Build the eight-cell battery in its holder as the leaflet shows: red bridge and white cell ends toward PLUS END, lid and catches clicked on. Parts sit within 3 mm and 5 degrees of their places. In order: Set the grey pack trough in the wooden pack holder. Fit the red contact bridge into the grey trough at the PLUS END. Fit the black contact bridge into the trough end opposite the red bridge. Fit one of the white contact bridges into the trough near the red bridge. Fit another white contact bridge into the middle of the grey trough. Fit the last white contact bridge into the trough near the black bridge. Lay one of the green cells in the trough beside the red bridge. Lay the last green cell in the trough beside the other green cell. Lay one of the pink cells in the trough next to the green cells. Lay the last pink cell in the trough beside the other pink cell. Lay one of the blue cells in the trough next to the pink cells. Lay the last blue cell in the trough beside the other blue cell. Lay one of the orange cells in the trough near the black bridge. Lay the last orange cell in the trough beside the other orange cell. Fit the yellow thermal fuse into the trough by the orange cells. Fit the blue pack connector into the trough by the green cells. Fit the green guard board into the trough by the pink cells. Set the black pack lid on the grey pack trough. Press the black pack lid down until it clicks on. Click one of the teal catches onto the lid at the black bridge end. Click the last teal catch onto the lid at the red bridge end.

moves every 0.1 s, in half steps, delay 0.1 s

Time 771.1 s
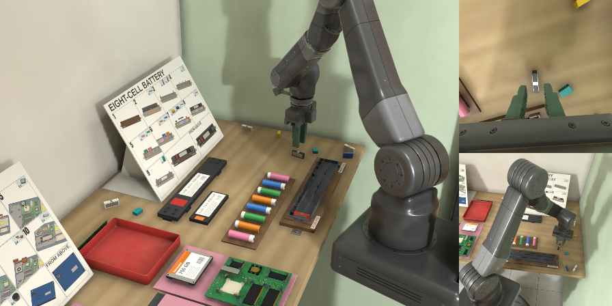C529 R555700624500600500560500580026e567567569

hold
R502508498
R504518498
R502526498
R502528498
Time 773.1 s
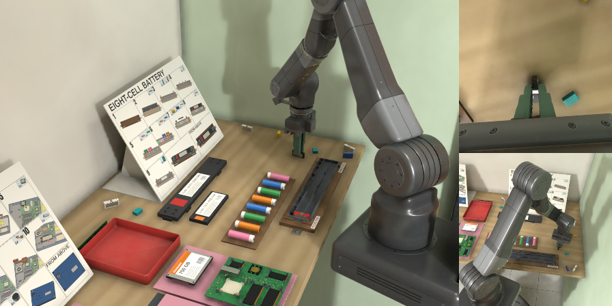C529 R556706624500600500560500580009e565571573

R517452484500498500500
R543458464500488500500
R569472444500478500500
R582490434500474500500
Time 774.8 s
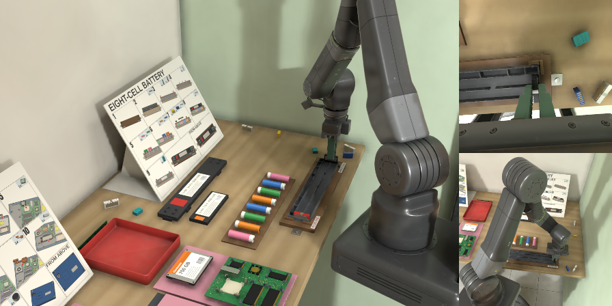C529 R577701607500600500540500592009e578561564

R502508498
R500508498
R500508498
hold
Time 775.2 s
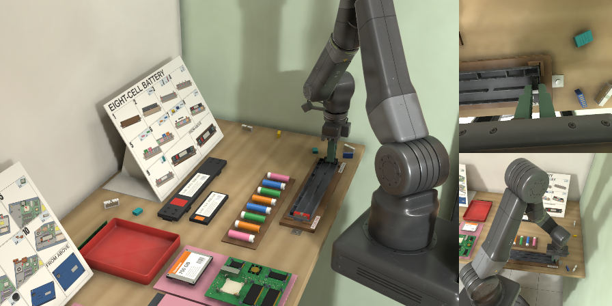C529 R578703607500600500540500592009e577562565

hold
hold
R500498498500500500515
R500498498500500500508
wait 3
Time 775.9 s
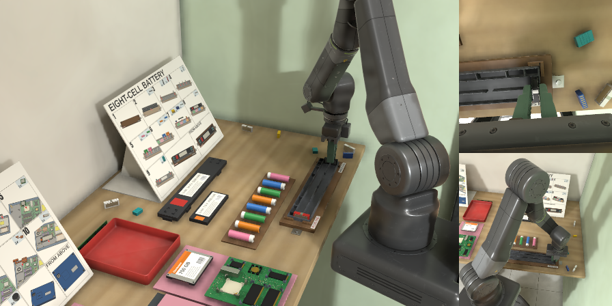C529 R578704607500600500540500592023e577562566

hold
R500492498
R500478496
R485470485
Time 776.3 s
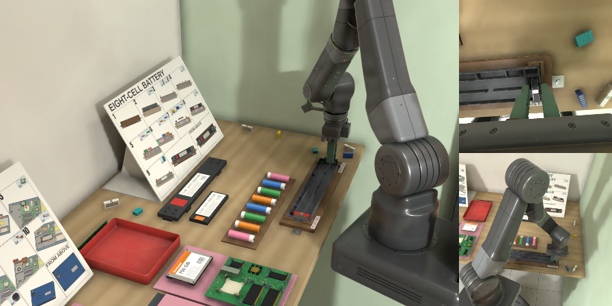C529 R578703607500600500540500592017e577562565

R461470467
R435474450
R416478435
R403482426
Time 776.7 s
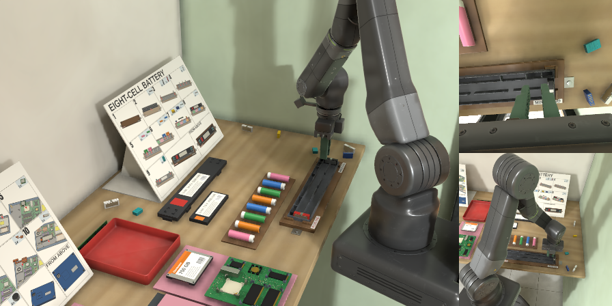C529 R569697601500600500540500592017e575557556

R397486427
R393490429500500502505
R391490431
R392492433498500502503
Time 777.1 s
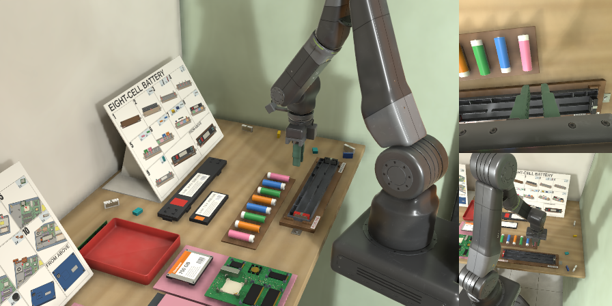C529 R547694585500600501540499592017e565555543

R390494436
R388494438498496500500
R388494442498488500500
R387496446498484498500
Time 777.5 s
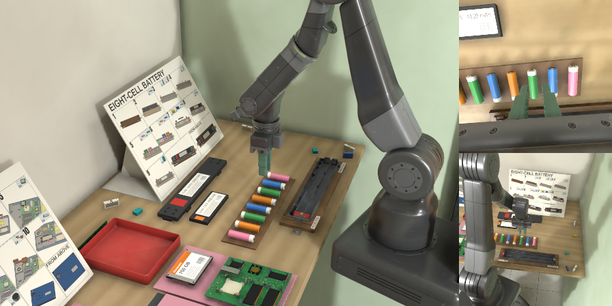C529 R523692571501600500539500592020e556556534

R387496448498482498500
R385498452498478498503
R386498456498476498500
R386498462500474498505
